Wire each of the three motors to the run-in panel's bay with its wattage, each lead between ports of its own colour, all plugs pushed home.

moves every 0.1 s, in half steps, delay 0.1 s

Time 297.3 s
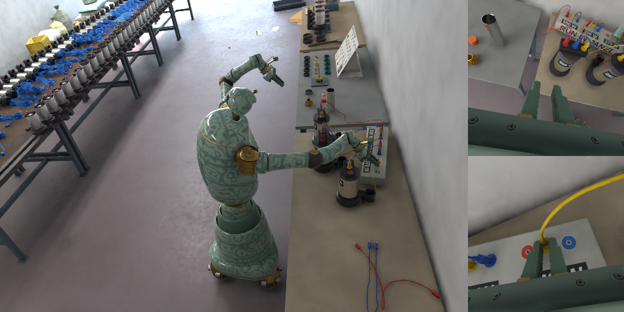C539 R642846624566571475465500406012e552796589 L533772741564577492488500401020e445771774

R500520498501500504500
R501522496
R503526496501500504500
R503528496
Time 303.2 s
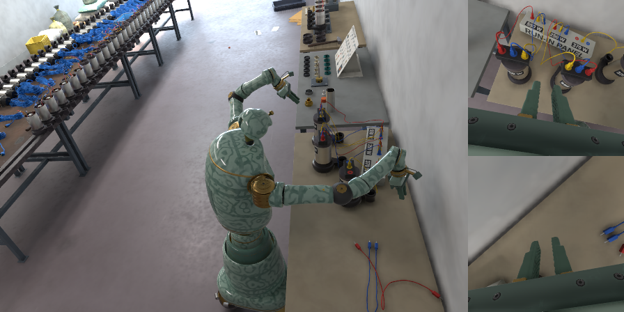C539 R643824539519597486442500418020e570783513 L549772687564577492487500401020e461771719

hold
hold
R482508487505506507500
R461522470512512514500
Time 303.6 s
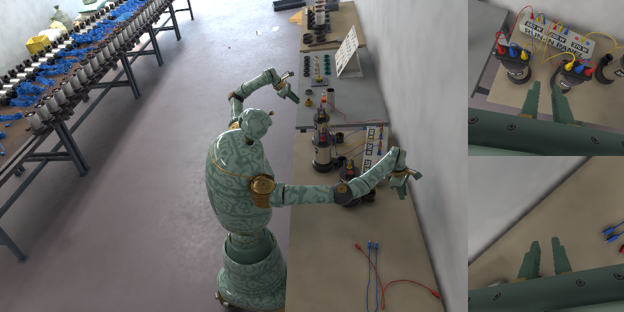C539 R642825538517598487441500419020e569783511 L549772686564577492487500401020e461771719

R441534456518518522500
R425544445523522527500
R412550437531526532500
R405552431534530535500
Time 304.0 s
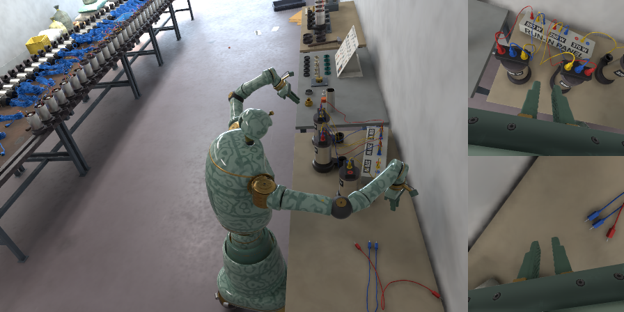C539 R627834527498600503429501430020e564789493 L549772686564577492487500401020e461771719

R403552431538532534500
R401552431541532532500
R403552431542530528500
R409550432542530526500
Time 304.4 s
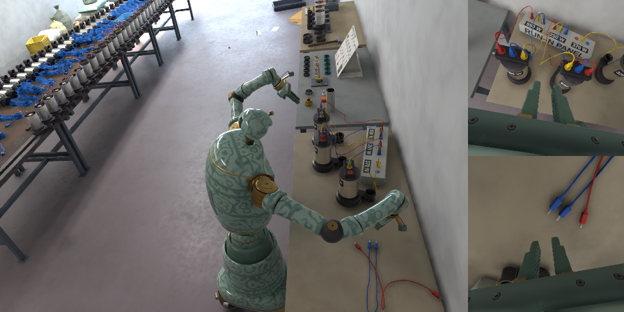C539 R607845512480592533415501448020e548795471 L549772686564577492487500401020e461771719

R418544438539528521500
R429536446536524517500
R447526460528518513500
R463518471519512510500
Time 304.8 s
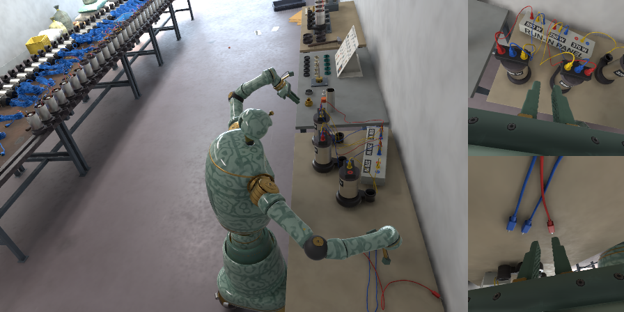C539 R593853501478579557407501463020e536797460 L549772686564577492487500401020e461771719

R481510484509506504500
hold
hold
hold
